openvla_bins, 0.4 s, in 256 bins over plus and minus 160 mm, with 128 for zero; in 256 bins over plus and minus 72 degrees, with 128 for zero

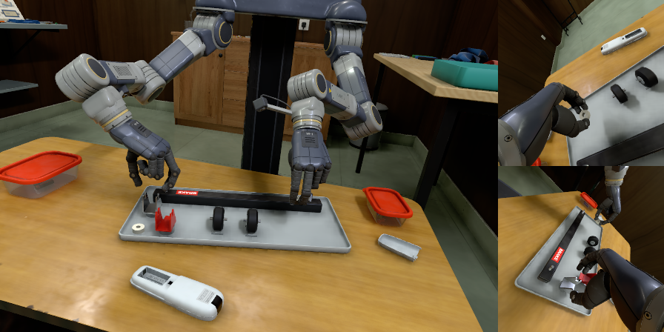R -204 34 684, -8 91 40, 100 9 -1, 44, tips 15 17 124, 24 76 125, 6 77 125, -10 40 66, -21 39 60. L 99 62 681, -8 92 38, -3 -39 92, 15, tips 15 -31 124, 24 -60 125, 6 -61 125, -10 -42 56, -22 -42 51. Base. Camera 901, 8 -91 -40

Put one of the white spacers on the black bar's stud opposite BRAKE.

128 128 128 128 128 128 118 128 128 128 128 128 128 128 128 128 128 128 128 128 128 128 160 105 172 129 128 128 1 128 128 128 128 128 128 128 128 128 128 128 128 128 128 128 128 128 128
